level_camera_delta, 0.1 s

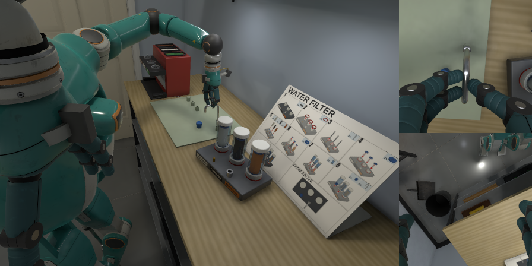R -132 221 163, 0 100 0, 4 0 100, 126, tips 0 -75 146, 12 74 147, -12 74 147. L 71 420 847, 7 100 5, 40 2 -91, 4, tips 0 11 145, 12 -10 146, -12 -10 146. Base. Camera 571, 3 56 83, 100 -5 0

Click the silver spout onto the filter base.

L499494500500500500496t500488494i500510496m500509496
